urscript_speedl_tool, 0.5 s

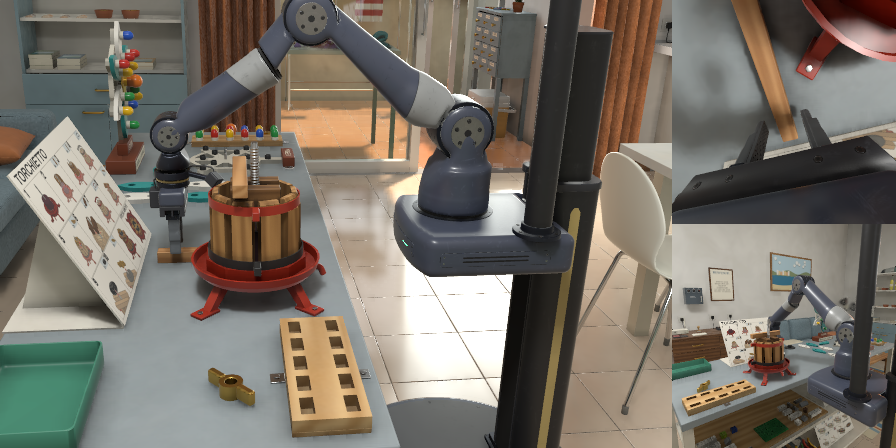R -305 546 1350, 0 100 0, 13 0 -99, 49. Base. Camera 587, 1 35 94, 100 -2 0

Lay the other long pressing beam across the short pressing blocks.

speedl(in_tool([0.002, 0.000, 0.048, 0.00, 0.00, 0.00]), a=5)
rq_move(141)
set_base([0.000, 0.000, 0.000])
